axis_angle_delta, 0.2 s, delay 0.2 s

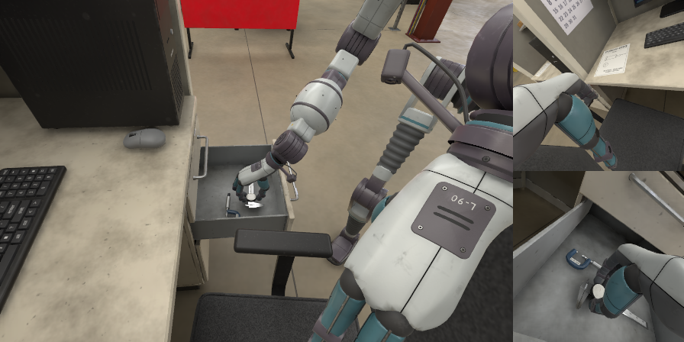R 351 -429 36, 0 -1 -100, 65 -76 0, 34, tips 21 29 153, 30 83 155, 6 83 155. L 679 -27 502, 0 0 -100, -100 0 0, 119, tips 21 13 152, 30 -130 154, 6 -130 154. Camera 823 -57 782, -56 -42 -71, -63 77 4

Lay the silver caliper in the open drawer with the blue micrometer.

right position: -0.8 0.8 8.5; rotation: 0.38 0.32 0.87 0.1; gripper: 4.4; thumb: 0.0 -0.5 0.0; index: 0.0 0.6 0.0; middle: 0.0 0.8 0.0
left position: 0.0 0.0 0.0
